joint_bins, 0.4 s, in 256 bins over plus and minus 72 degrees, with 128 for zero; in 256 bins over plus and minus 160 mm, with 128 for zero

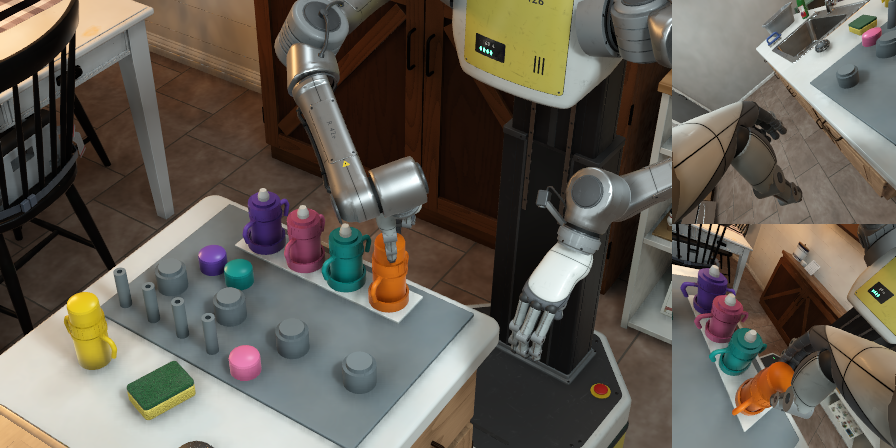R joints 95 15 -100 59 -58 103 22, 537 32 141, 0 0 -100, -82 -57 0, 42, tips 14 21 134, 26 80 135, 7 79 135, -11 47 60. L joints 84 87 -116 133 26 -47 97, 555 332 131, 0 0 -100, -100 0 0, 84, tips 10 -1 134, 25 -101 135, 7 -101 135, -11 -101 132. Torso joints 830. Base. Camera 1700 908 1366, -59 -51 -63, -63 77 -3

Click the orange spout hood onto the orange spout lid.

127 127 127 126 127 127 127 67 132 128 129 128 128 128 127 127 127 128 128 128 128 128 128 127 128 128 128 206 128 128 128 128 128 128 128 128 128 128 128 128 128 128 128 128
